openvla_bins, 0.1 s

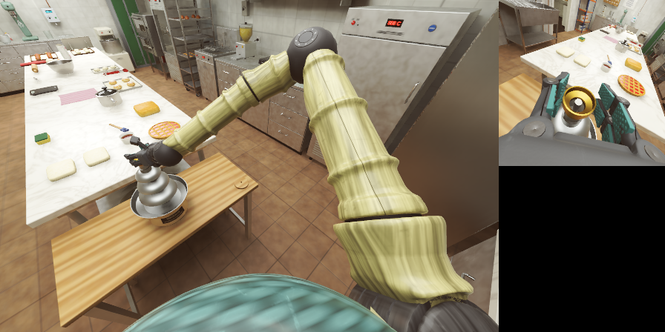R -443 -44 712, -80 -1 61, 48 -61 62, 54. Camera 863, 0 -72 -69

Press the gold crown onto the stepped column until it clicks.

128 129 130 128 128 128 100
